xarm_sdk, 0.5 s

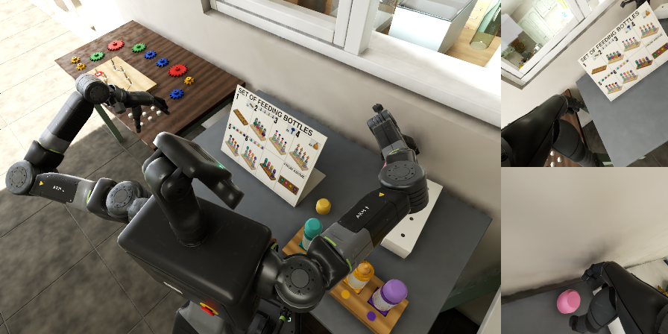R 660 -361 87, -1 1 -100, 45 -89 -1, 68, tips 15 5 124, 24 88 125, 6 88 125, -10 40 66, -21 39 60. L 332 434 293, 0 -1 -100, -94 34 0, 96, tips 15 12 123, 21 -106 124, 4 -106 125, -13 -107 122, -28 -104 102. Base. Camera -123 -254 974, 49 33 -81, 45 -89 -10
right.set_servo_cartesian([660.4, -360.8, 86.7, -179.6, 0.2, 27.0])
right.set_gripper_position(604)
right.move_thumb(14.8, 5.1, 124.1)
right.move_index(23.9, 88.1, 124.9)
right.move_middle(6.5, 88.5, 125.3)
right.move_ring(-9.8, 40.5, 66.2)
right.move_little(-21.4, 38.6, 59.9)
left.set_servo_cartesian([331.5, 433.7, 293.0, -179.8, -0.3, -109.7])
left.set_gripper_position(850)
left.move_thumb(15.1, 12.0, 123.1)
left.move_index(21.1, -105.7, 124.2)
left.move_middle(4.0, -106.2, 125.3)
left.move_ring(-12.5, -106.9, 121.5)
left.move_little(-28.1, -104.4, 102.2)
base.move(0.0, 0.0, 0.0)

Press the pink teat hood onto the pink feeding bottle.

right.set_servo_cartesian([662.2, -361.4, 69.9, -180.2, 0.3, 24.6])
right.move_thumb(14.9, 4.4, 124.0)
right.move_index(23.9, 87.7, 124.9)
right.move_middle(6.0, 88.7, 124.7)
right.move_ring(-9.9, 40.3, 65.4)
right.move_little(-21.2, 38.6, 60.0)
left.set_servo_cartesian([330.9, 433.5, 292.9, -179.8, -0.3, -109.7])
base.move(0.1, 0.0, 0.0)
